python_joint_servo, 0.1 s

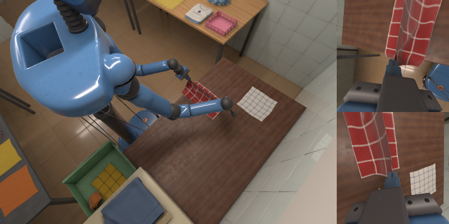R joints 23 23 74 25 -86 -130, 613 -337 117, 33 31 -89, 88 24 41, 2. L joints -28 6 96 -2 -72 -51, 531 -16 112, 46 -21 -86, -88 -24 -41, 2. Torso joints 746. Base. Camera 80 -686 1232, 14 41 -90, 87 -49 -8
right.servo_j([0.393, 0.408, 1.292, 0.428, -1.501, -2.261])
right.gripper.move(0.002)
left.servo_j([-0.489, 0.109, 1.674, -0.034, -1.257, -0.881])
left.gripper.move(0.002)
torso.move(0.746)
base.move(0.000, 0.000, 0.000)

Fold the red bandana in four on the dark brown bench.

right.servo_j([0.371, 0.438, 1.201, 0.413, -1.424, -2.264])
right.gripper.move(0.000)
left.servo_j([-0.474, 0.148, 1.590, -0.045, -1.228, -0.889])
left.gripper.move(0.000)
